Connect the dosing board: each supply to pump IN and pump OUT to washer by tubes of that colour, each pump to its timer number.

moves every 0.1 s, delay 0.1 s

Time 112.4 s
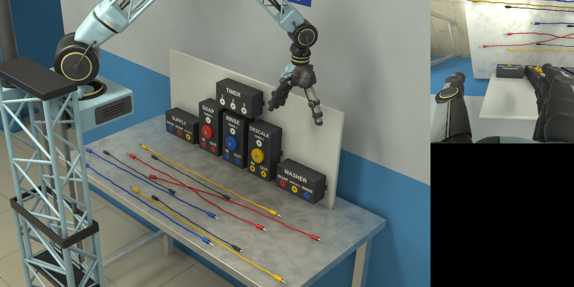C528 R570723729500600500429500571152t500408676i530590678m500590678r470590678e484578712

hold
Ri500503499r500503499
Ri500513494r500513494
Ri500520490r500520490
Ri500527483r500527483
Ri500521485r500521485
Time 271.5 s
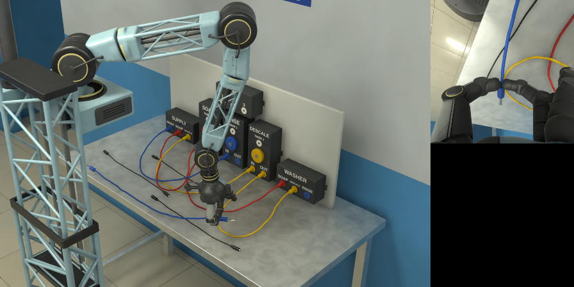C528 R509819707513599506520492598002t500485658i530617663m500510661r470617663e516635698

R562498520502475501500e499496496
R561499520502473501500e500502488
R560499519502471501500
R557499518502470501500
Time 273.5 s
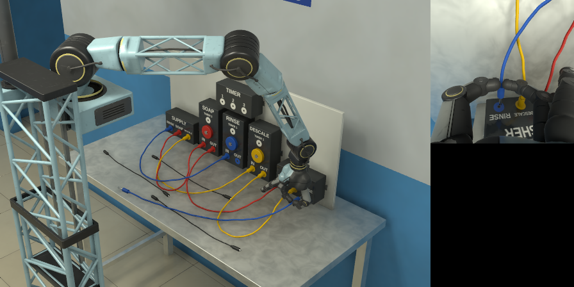C528 R575821733496599516430486570002t500485658i530617663m500510661r470617663e519659688

R505505507
R505504506
R504503504
R503501503
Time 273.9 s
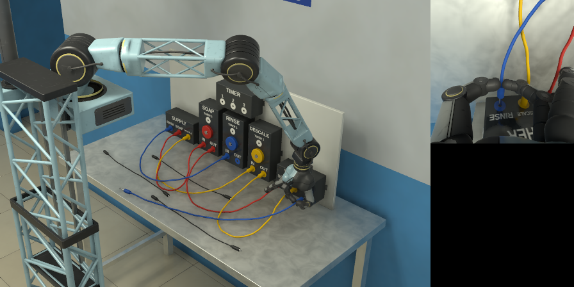C528 R577823736496599516430486570002t500485658i530617663m500510661r470618663e519663690

R502498502501500499500
R502497501501500498500t500505497m500493496
R502496500502499497500
R501496500502499497500t500504498m500494497
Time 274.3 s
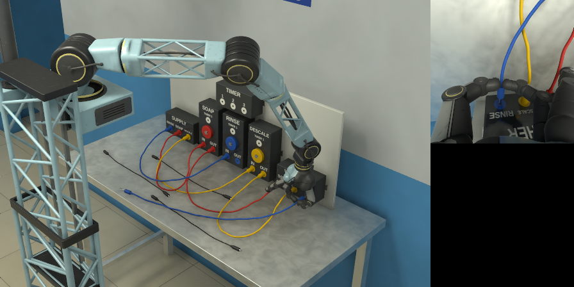C528 R578822737498598517429486569002t500485658i530617663m500510661r470618663e519662688

hold
Ri500500499
R500500501501500500500
Rt500505497i500498501m500493496r500498501
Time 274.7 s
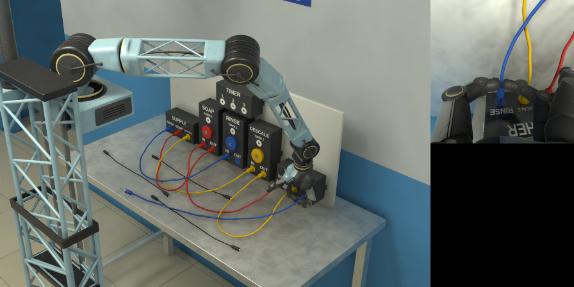C528 R578821737499598519429487569002t500485658i530617663m500510661r470618663e519661687

Ri500497503m500492496r500498502
R500499501t500506497i500496503m500491495r500496502
R502498502503499496500i500495503
R504497504507497493500t500505497m500493496r500501499
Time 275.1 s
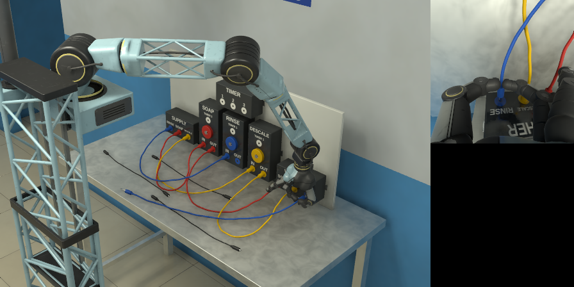C528 R578821737499598519429486569002t500485658i530614665m500510661r470617664e519661687

R506496506510496492500t500504498i500501500m500494497r500507495
R509496508510496491500t500505497i500503498m500493496
R510496509507497493500m500492496r500506495
R511496510505499495500t500507496i500501499m500491495
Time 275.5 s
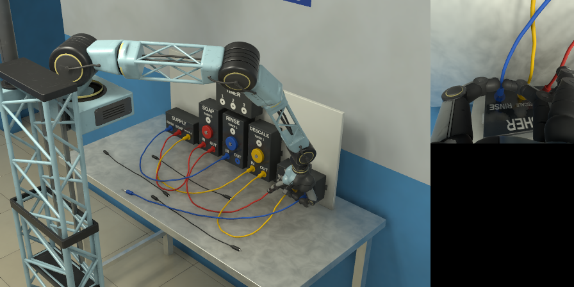C528 R580821738508595530424486564003t500484659i530613666m500510661r470616664e518663676

R512496511m500490495
R513496512t500508495r500498501
R511496510t500509494m500489494r500496503
hold
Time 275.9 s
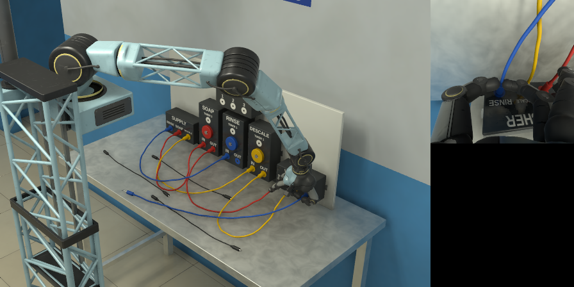C528 R582821741511593534423486563003t500483660i530614665m500510660r470618663e517665674

Rt500510494i500499501m500487494r500497502
hold
Rt500511493i500498502m500486493r500498502
hold
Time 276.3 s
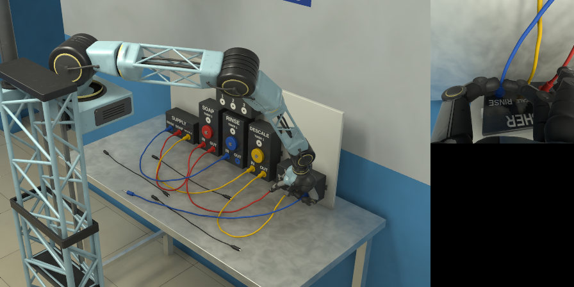C528 R582821741511593534423486563003t500483660i530614666m500510660r470614666e517666674

R508496506t500511492i500498501m500485492r500498501
R505496504t500507494i500502498m500491495r500501499
R503496501t500500497i500508493m500502498r500508493
R502497501t500495497i500512491m500509500r500512490
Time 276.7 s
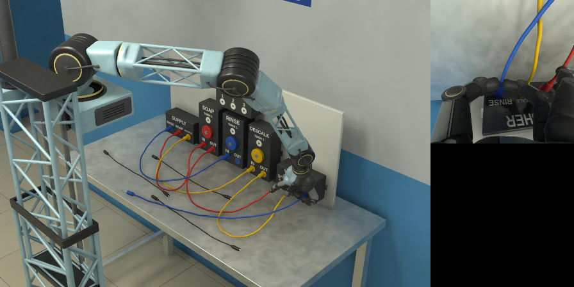C528 R582821741511593534423486563004t500483660i530615665m500510659r470615665e517665674

R501499501t500495498m500511501r500510492
R499501501t500495499i500505496m500511502
R498503499m500505501
R497496495t500499500m500501500
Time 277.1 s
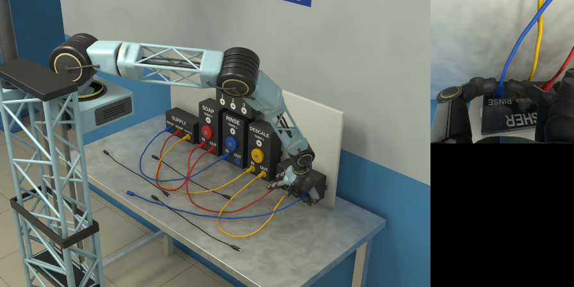C528 R582821741512593535423486563020t500478657i530623658m500521660r470625657e517666674

R495488490i500502498m500499500
R492483486
R488484484
R489486485
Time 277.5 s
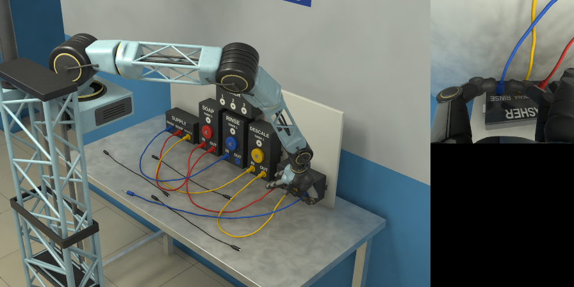C528 R579816737512593534423487563020t500477658i530623659m500521660r470625657e516661670

R491490488
R495494493
hold
hold
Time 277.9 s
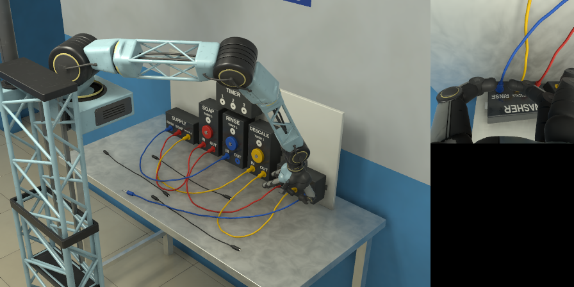C528 R576812732512593535423487563020t500477658i530623659m500521660r470625657e515655665

hold
R500499500500494500500
R500497500500489500500
R501495499500483500500
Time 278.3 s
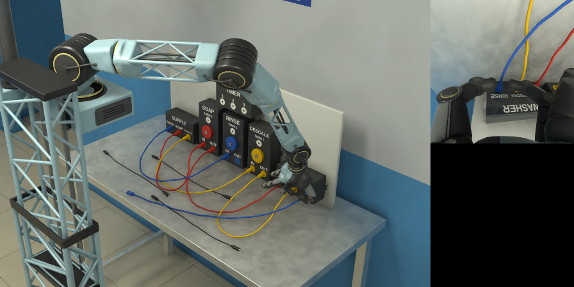C528 R576812732509593535419487556020t500477658i530623659m500521660r470625657e514657663

R498495500500480500500
R485496504500481501500
R469498509499484501500
R453500514499489500500
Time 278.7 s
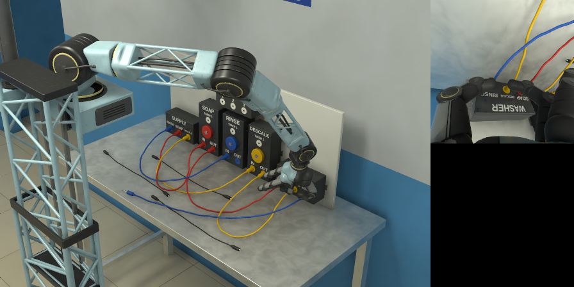C528 R572810733500593536407486535020t500477658i530623659m500520660r470625657e513660659

R444500516499494500500
R440501515498495500500
R440501515498495500500
R439502516499495501500
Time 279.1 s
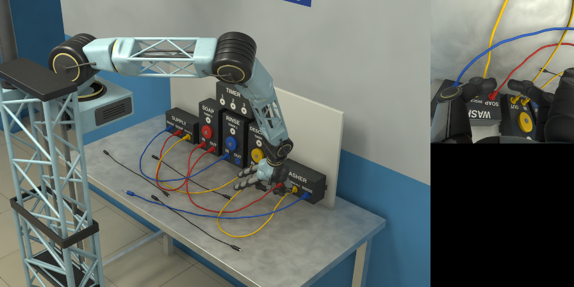C528 R546811740497594533404488525020t500477658i530623659m500520660r470625657e514647667

R439502516499495501500
R440502516498494500500
R441501516498493500500
R441501516498491500500
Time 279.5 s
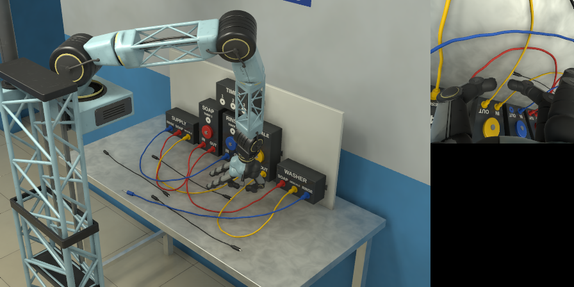C528 R520812746495595531402489517020t500477658i530623659m500520660r470625657e516638686

R442501514498490500500
R445500514497489500500e497490563
R446501515497488500500e494494562
R448501514498487500500e491496564
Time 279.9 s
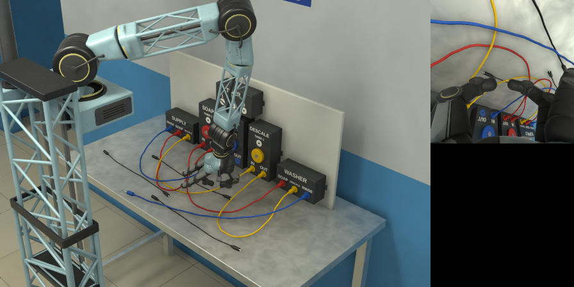C528 R496812752491596527401490502020t500477658i530623659m500520660r470625657e515633713

R449501513498486499500e487498568
R451500513498486499500
R452500513497485499500
R453500512497484499500
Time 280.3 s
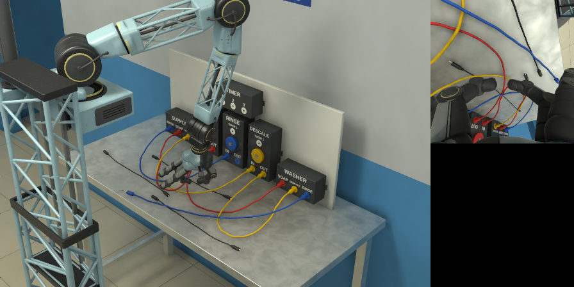C528 R475813758487597522402492481020t500477658i530623659m500520660r470625657e508633741

R454500512498484499500
R456500512498484499500e469504560
R458500511498483498500e465503560
R458500511498483498500
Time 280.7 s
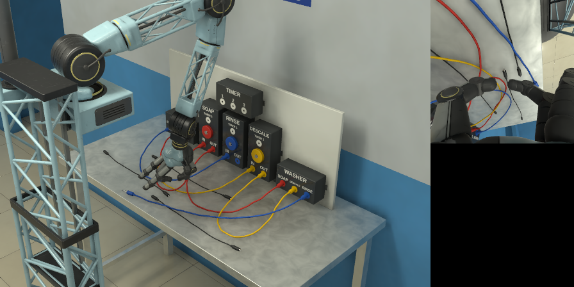C528 R458813762485597517408493461020t500477658i530623659m500520660r470625657e498634762

R458500512498483499500
R458500511498483499500
R459500511498483498500
R458500511498483498500e444502550
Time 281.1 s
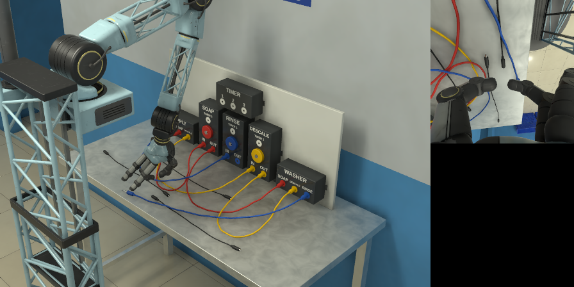C528 R439813767484598510422494437020t500477658i530623659m500520660r470625657e474636791

R458500512498483498500e442503544
R459502511498483499500
R459504510498483499500
R467509509498487499500
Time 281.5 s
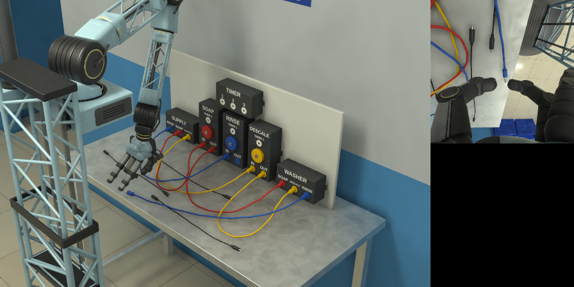C528 R423813771484599504438493422020t500477658i530623659m500520660r470625657e456637804

R482518505499493499500
R495519501
R501510499
hold
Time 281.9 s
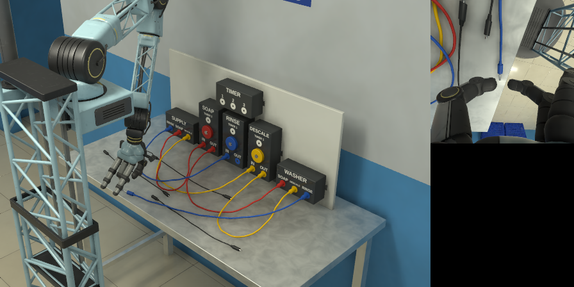C528 R416820772485599501445493416020t500477658i530623659m500520660r470625657e441645813

R499500500
hold
hold
hold
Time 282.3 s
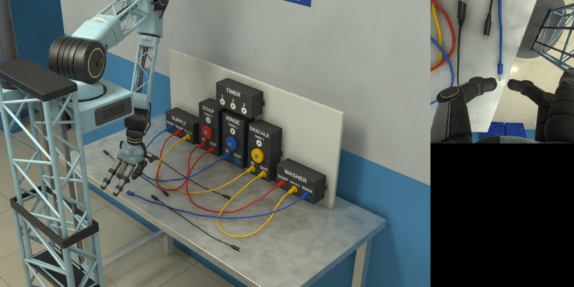C528 R416820773485599501445493417020t500477658i530623659m500520660r470625657e441645813

hold
R502509499
R505519497
R507526495e495529506
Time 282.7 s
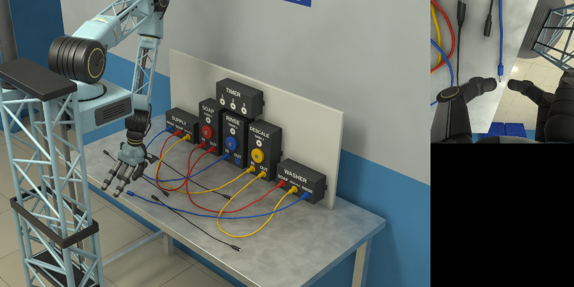C528 R417824772485599501445493417020t500477658i530623659m500520660r470625657e442649814

R507527496e495530505
R504523497e498525503
R502518498e501519501
R501515499e500515501
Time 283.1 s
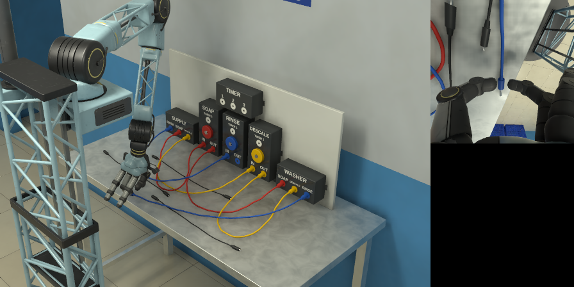C528 R419834771485599501445493416020t500477658i530623659m500520660r470625657e441660815

R500514499e501515500
R500508500
hold
R500500500500499500500
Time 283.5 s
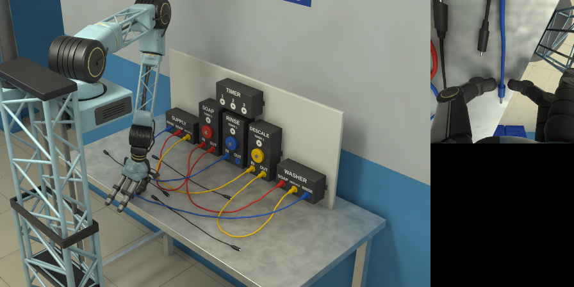C528 R419837771485599502445493417019t500478657i530623659m500520660r470625657e441663815

Rt500501501i500502498m500498500
Rt500504501m500495500
Rt500504500m500495500
Rt500504500m500495500
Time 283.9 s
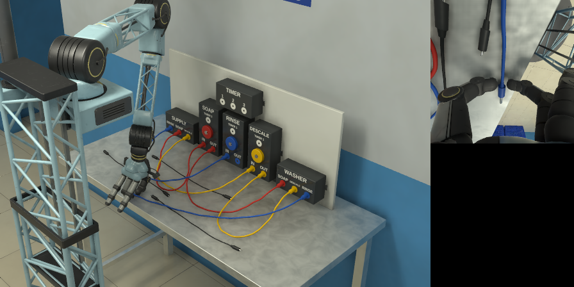C528 R419837771485599501446493416014t500480658i530622659m500518660r470625657e441663815

Rt500504500m500495500
Rm500495500
Rt500504500m500495500
Rt500504500m500495500
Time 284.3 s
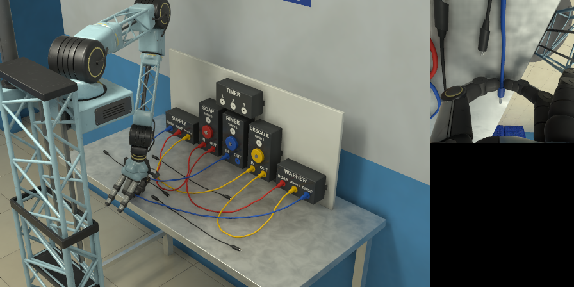C528 R419837771485599501446493416004t500484658i530622660m500511660r470625657e441663815

Rt500501499m500497498
Rt500506496i500499500m500489494r500497503
Rt500511493i500496503m500482489r500493506
Rt500512493i500493505m500481488r500492506
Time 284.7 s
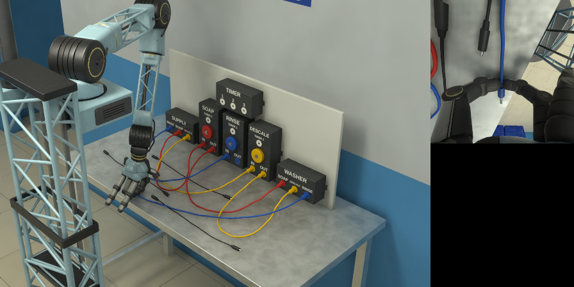C528 R419837771485599501446493416001t500485658i530617663m500509660r470622659e441663815

R500498500i500494504r500492506
R500490500i500497502m500482488r500492506
R500481500i500499500r500492505
R500477500t500510494m500483490r500492505
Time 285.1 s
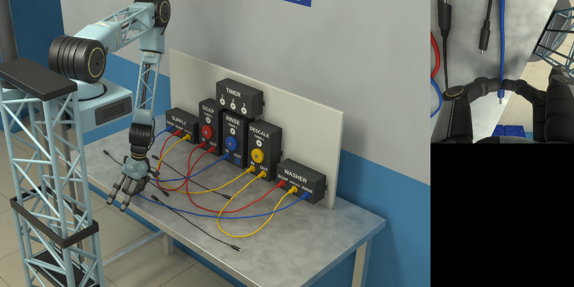C528 R419835771485599501446493416000t500486658i530607671m500509660r470613666e441662815

R500479499t500508496i500504497m500487493r500492505
R500487499t500506497i500508495m500490495r500493504
Rt500503498i500510493m500494497r500499501
R500500500t500503498i500511492r500505497
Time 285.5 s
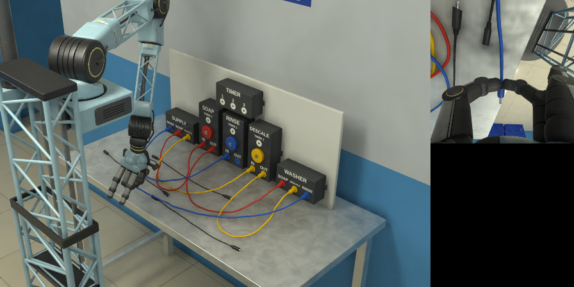C528 R419827771485599501446493416001t500485658i530608670m500509661r470604672e440653815

Ri500509493r500508495
Rt500504498i500509493r500507495
Rt500505498m500492496r500504497
R500499500500501500500t500506497
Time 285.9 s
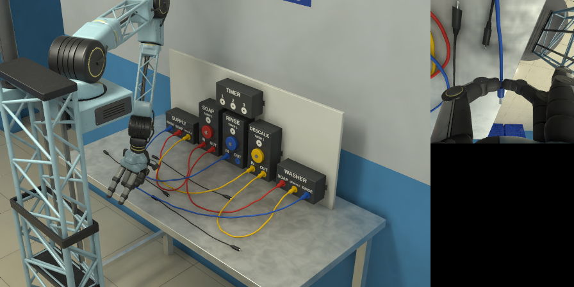C528 R419828771485599501446493416001t500485658i530612667m500509661r470611667e440653815

R500495500500505500500m500491495r500501499
R500490500500511500500m500490494r500501499
R500485499500518500500t500507496e519486490
R502481501500522500500m500489493e524482486
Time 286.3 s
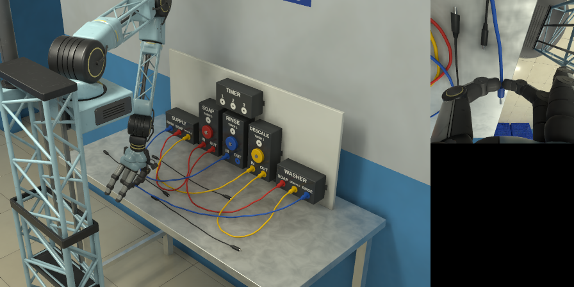C528 R419824771485599504434493425001t500485658i530614666m500509661r470613666e444650813

R516482509501525500500m500488493e533479480
R531484520501526499500t500505497m500491495e538473475
R543489527500525499500t500504498i500505496m500494497r500502499e542473470
R550491532500523499500e538475469
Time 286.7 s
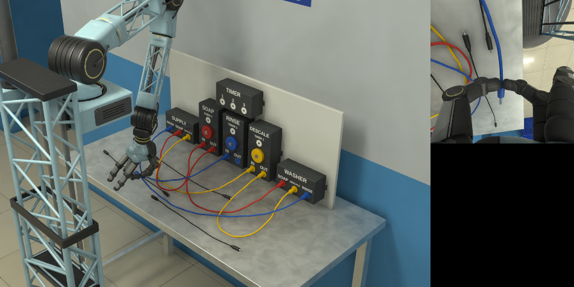C528 R427818776488599509413494451001t500485658i530614666m500509661r470613666e455643806

R553492534500523499500i500506495r500503498e534477470
R554492534500523499500e528479473
R553493533500523498500e523484476
R554493532500524498500t500505497m500492495e519487479
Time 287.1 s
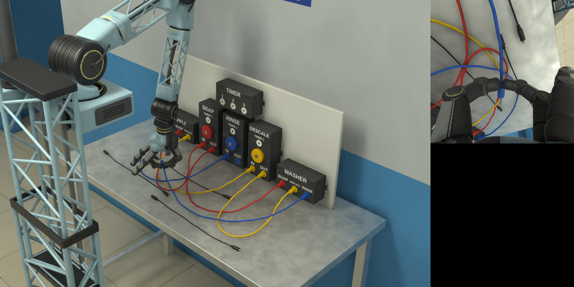C528 R453814793494599512401496487001t500485658i530616664m500510661r470616664e471631792

R556495526500526498500
R558497519501527498500i500503497r500499501
R558501507500528498500t500504498m500494497
R556504496500529498500i500504497r500501500
